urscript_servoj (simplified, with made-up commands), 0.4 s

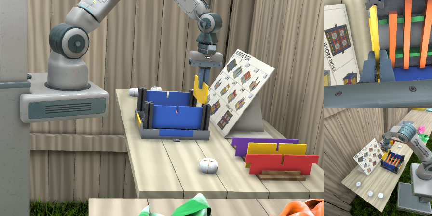R joints -8 38 -51 107 36 54 51, 479 -244 174, -1 1 -100, -93 36 1, 5. Torso joints 544. Base. Camera -481 -1554 544, 50 82 -28, 86 -50 8
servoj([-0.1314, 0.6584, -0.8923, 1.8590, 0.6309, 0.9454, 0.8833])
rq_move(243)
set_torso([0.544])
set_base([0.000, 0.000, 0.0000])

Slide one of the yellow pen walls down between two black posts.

servoj([-0.0736, 0.7337, -0.8080, 1.8920, 0.7136, 0.8406, 0.8219])
rq_move(255)
set_base([0.000, 0.000, -0.0001])
